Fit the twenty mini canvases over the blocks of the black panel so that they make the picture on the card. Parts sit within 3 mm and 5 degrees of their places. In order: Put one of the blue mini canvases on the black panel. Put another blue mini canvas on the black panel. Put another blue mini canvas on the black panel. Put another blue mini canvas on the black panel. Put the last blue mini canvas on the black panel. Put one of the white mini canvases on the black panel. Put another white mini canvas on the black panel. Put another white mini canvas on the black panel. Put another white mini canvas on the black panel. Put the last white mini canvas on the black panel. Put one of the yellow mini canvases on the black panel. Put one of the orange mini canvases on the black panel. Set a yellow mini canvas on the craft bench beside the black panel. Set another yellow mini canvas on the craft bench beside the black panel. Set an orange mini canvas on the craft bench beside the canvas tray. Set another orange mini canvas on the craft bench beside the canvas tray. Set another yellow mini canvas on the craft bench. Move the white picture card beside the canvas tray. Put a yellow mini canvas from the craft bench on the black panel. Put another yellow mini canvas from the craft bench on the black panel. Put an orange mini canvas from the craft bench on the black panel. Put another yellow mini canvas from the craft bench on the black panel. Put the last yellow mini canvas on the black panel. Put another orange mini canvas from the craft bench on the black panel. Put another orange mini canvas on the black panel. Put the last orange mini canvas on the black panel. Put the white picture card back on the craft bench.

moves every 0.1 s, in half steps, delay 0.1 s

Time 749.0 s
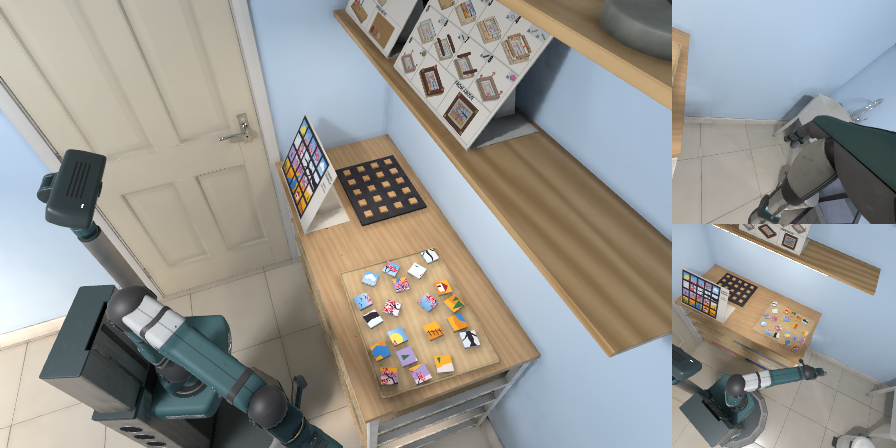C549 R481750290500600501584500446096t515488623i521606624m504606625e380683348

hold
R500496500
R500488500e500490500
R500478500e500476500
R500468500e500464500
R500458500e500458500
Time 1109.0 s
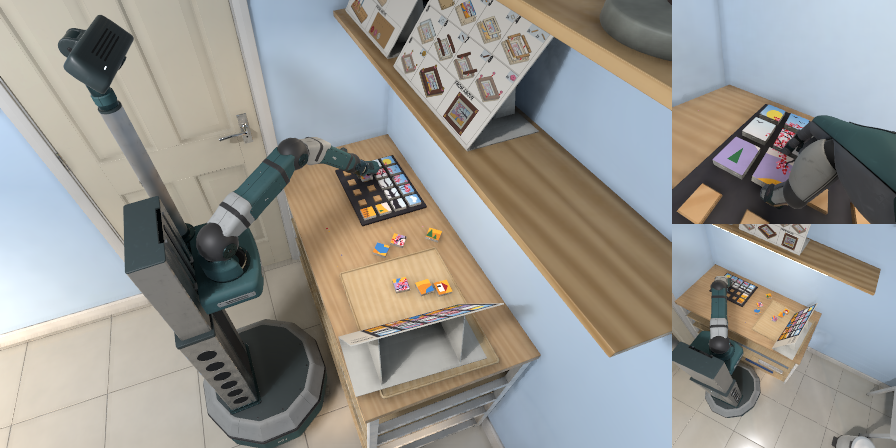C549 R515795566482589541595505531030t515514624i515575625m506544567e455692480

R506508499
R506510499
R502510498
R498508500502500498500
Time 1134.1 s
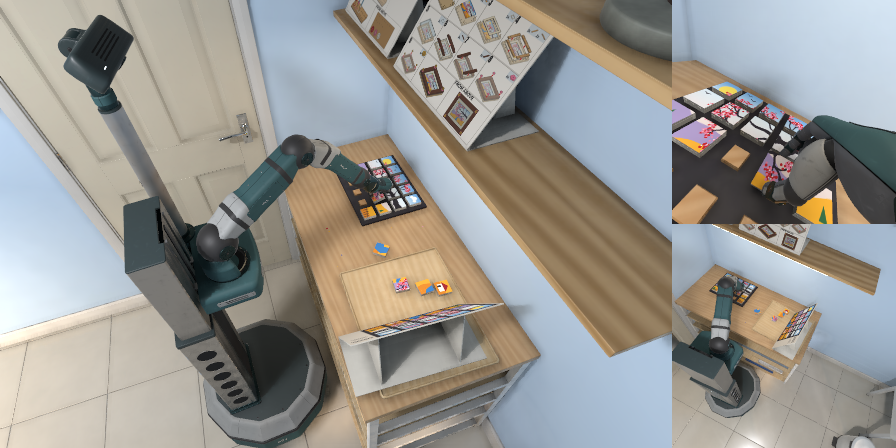C549 R527794536489595530595502531027t515517624i515574626m507544569e461681469

R500484498m500500504
R500480500t500497500
R500482500i500502500m500500503
R500488500
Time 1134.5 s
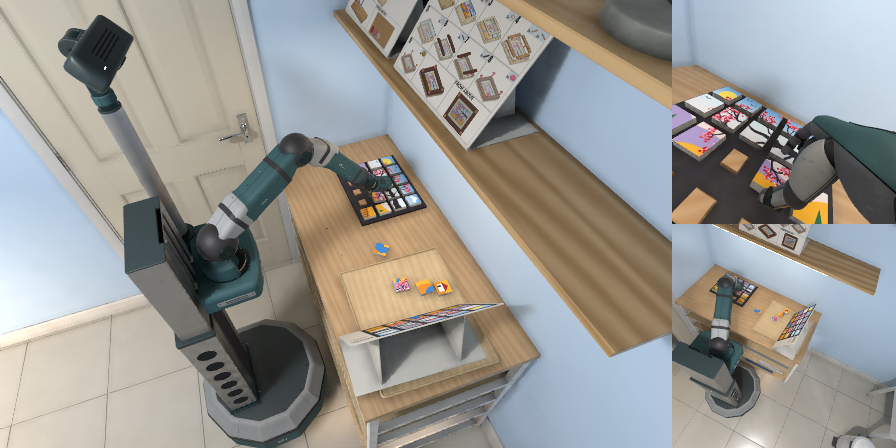C549 R527791536490595531595500531038t515510624i515582626m507544573e461679468

R500494500
hold
hold
R498496500498498500500
R498490500494492497500
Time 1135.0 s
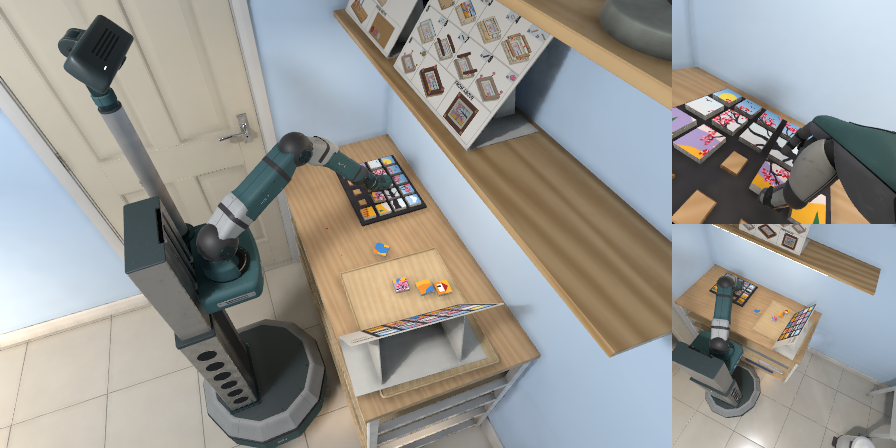C549 R527790536490595531595500531038t515510624i515582626m507544574e460677468

R496486500484480495500
R494486499479472490500t500506500i500494500
R494490499483476492500t500512500i500488500
R494496499490486495500t500512500i500488500
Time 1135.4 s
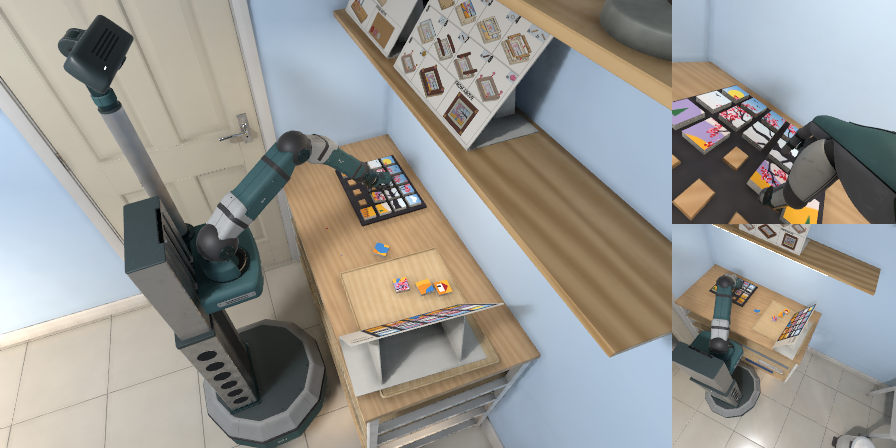C549 R526788536491597520590500543036t515511625i515581626m507544574e459676467

Rt500511500i500487500
R500500500498498500500t500510500i500494500
R500500500t500509500i500494500
Rt500501499i500496499
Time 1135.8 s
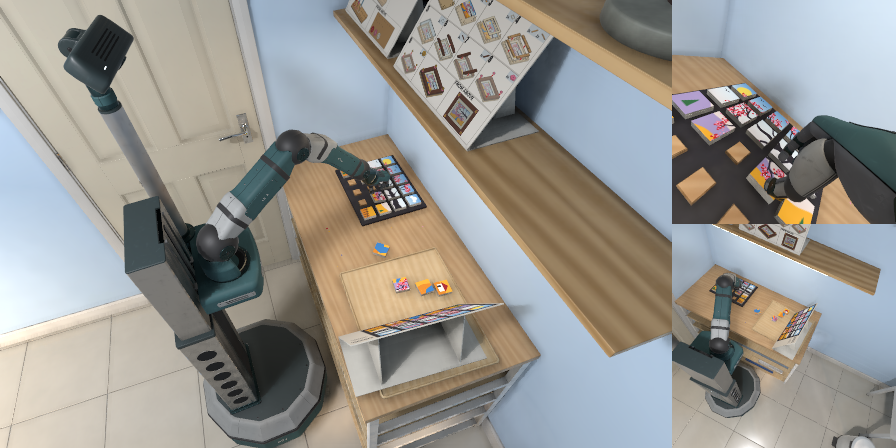C549 R525787535492598515588500548015t515525625i515567626m507544574e459675467

Rt501503498i501492498m500500498
R500502500t500501499i500497499m499500500
R502506500t500506499i500496499m500500498
R504514500t500504500i500498500m500500497
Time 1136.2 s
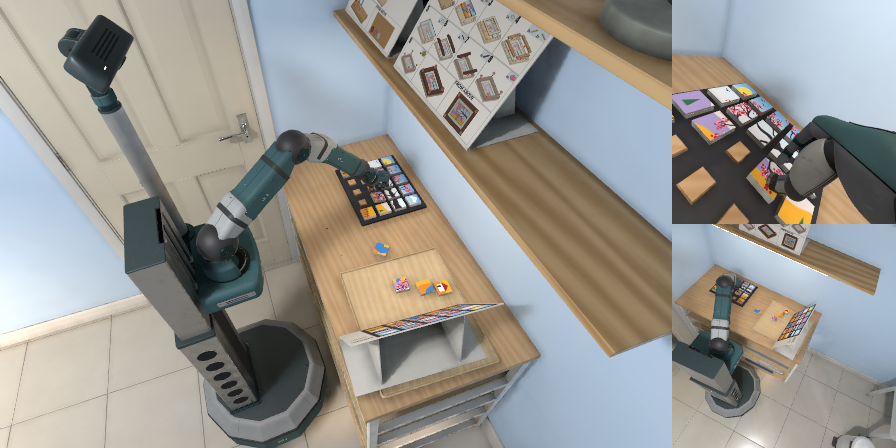C549 R525788535492598515587500548008t516529623i516560624m506544573e459676468

R506522501
R506526501t500499501i500503501m500500502
R504522500t500500501i500500501
R502512500t500497501i500503501
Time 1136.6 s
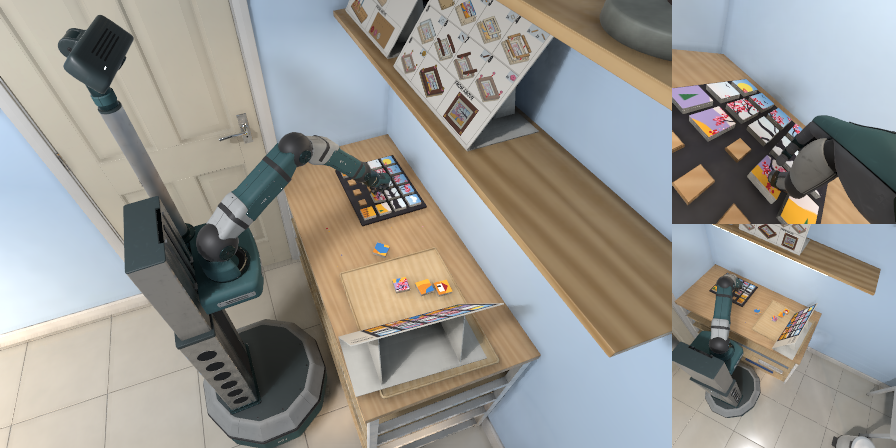C549 R526792536492599515588500548003t515533623i516559624m507544571e460679468

R500510500t500499500
R500512500t500499500m500500501
R500510500
R498504500
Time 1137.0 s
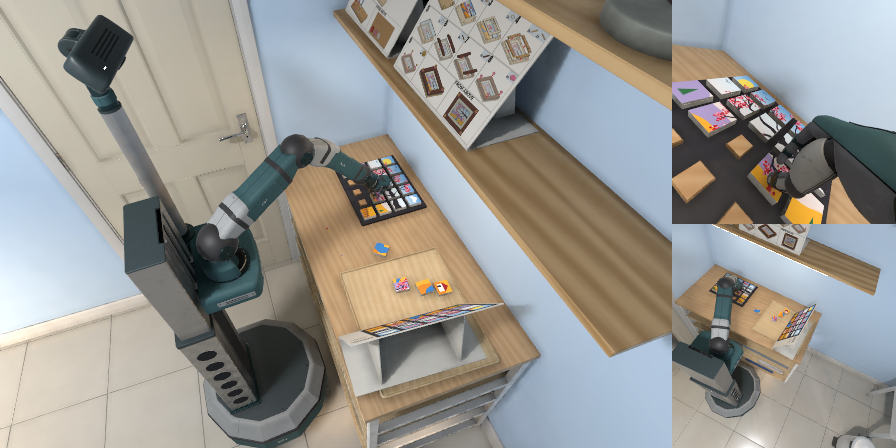C549 R526794536492599515588500548006t515531624i516562625m506544574e461681469

R494500497500498500500
R488500497
R486500497498496500500
R486500497
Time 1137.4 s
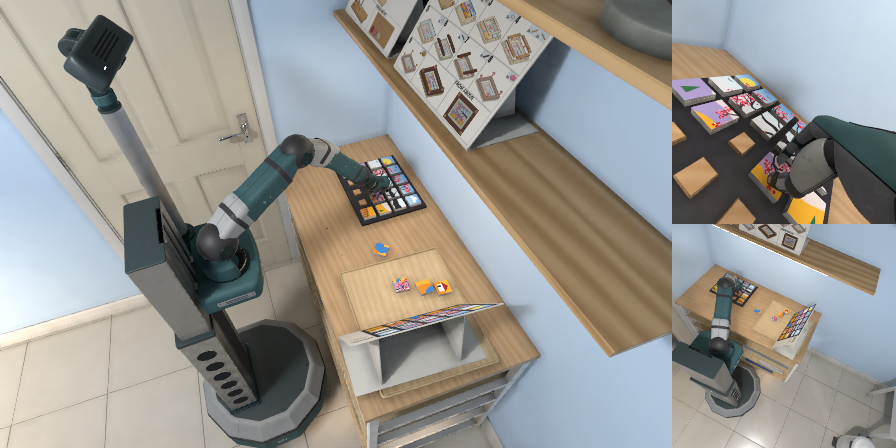C549 R525795535492599515587500549007t515531624i516562625m506544574e461680469

R492500497498498500500
hold
R506502501
R512504503
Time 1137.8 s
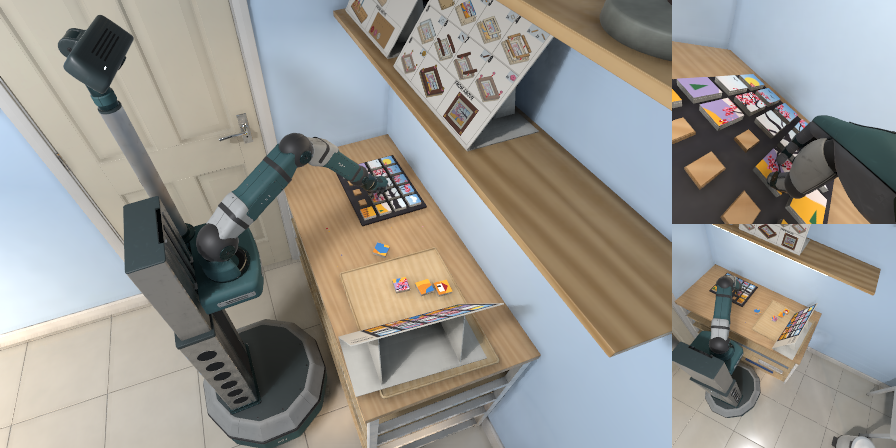C549 R524795535492599514586500550007t515531624i516562625m506544574e460680469

R510502503
R504494500i499500500
R502476500502502500500i499501500
R502460500
